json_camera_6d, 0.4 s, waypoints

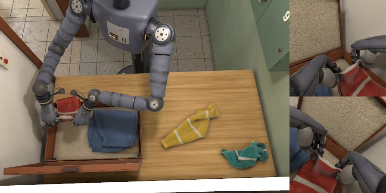R -484 132 1261, 7 41 91, 14 90 -42, 4, tips 12 34 124, 21 51 126, 5 54 127, -13 47 121, -28 87 110. L -398 131 1260, -56 24 79, 19 -89 41, 3, tips 15 -34 125, 22 -50 126, 4 -53 128, -12 -43 120, -28 -49 109. Base. Camera 1402, -2 -35 -94
{"right": {"position": [-0.484, 0.132, 1.261], "rotation": [0.988, -0.153, -0.003, 0.137, 0.897, -0.420], "gripper": 0.004, "thumb": [0.012, 0.034, 0.124], "index": [0.021, 0.051, 0.126], "middle": [0.005, 0.054, 0.127], "ring": [-0.013, 0.047, 0.121], "little": [-0.028, 0.087, 0.110]}, "left": {"position": [-0.398, 0.131, 1.260], "rotation": [-0.809, -0.379, -0.450, 0.191, -0.893, 0.409], "gripper": 0.003, "thumb": [0.015, -0.034, 0.125], "index": [0.022, -0.050, 0.126], "middle": [0.004, -0.053, 0.128], "ring": [-0.012, -0.043, 0.120], "little": [-0.028, -0.049, 0.109]}, "base": [0.000, 0.000, 0.000]}

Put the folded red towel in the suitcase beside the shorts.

{"right": {"position": [-0.481, 0.238, 1.331], "rotation": [0.989, -0.146, -0.002, 0.136, 0.928, -0.347], "gripper": 0.000, "thumb": [0.021, 0.078, 0.099], "index": [0.017, 0.023, 0.111], "middle": [0.005, 0.037, 0.117], "ring": [-0.013, 0.047, 0.121], "little": [-0.027, 0.088, 0.110]}, "left": {"position": [-0.393, 0.237, 1.331], "rotation": [-0.822, -0.331, -0.464, 0.184, -0.925, 0.333], "gripper": 0.000, "thumb": [0.021, -0.080, 0.099], "index": [0.017, -0.023, 0.111], "middle": [0.006, -0.034, 0.117], "ring": [-0.012, -0.042, 0.119], "little": [-0.028, -0.050, 0.109]}, "base": [0.000, 0.000, 0.000]}
